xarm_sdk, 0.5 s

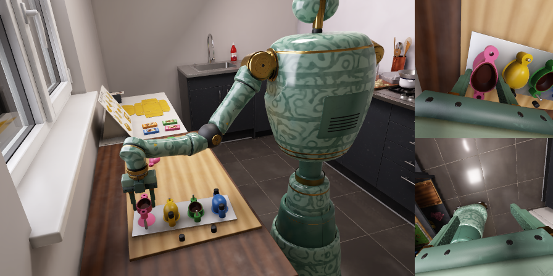R 434 -279 104, 0 0 -100, 0 -100 0, 110. L -116 730 88, -1 0 -100, -9 -100 0, 52. Base. Camera -986 705 695, 89 -22 -40, -27 -96 -6
right.set_servo_cartesian([434.3, -278.8, 104.0, 180.0, 0.0, 0.0])
right.set_gripper_position(850)
left.set_servo_cartesian([-116.0, 730.4, 88.4, 180.0, 0.4, -4.9])
left.set_gripper_position(399)
base.move(0.0, 0.0, 0.0)

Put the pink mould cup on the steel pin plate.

right.set_servo_cartesian([434.4, -279.0, 103.9, 180.0, 0.0, 0.0])
left.set_servo_cartesian([-114.3, 731.2, 78.2, 180.0, 0.4, -5.0])
left.set_gripper_position(372)
base.move(0.2, 0.0, 0.0)
